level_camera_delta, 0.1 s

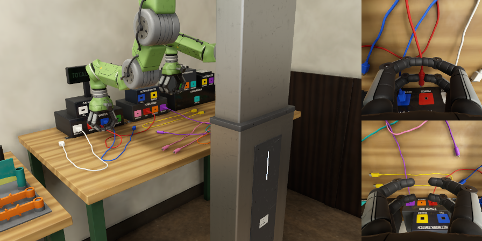R -45 332 1427, 0 100 0, -75 0 -66, 24, tips 18 -20 130, 18 20 130, -18 20 130, -18 -20 130. L -333 440 1240, 0 100 -1, -81 0 -59, 0, tips 19 4 129, 18 -5 129, -18 -11 128, -18 11 128. Base. Camera 477, -1 31 95, 100 2 0

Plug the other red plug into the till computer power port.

R500500500500500500501t500500500i500501500m500500500r500499500 L481507514500491501500t500475477i500536462m500535468r500465468 B500500500
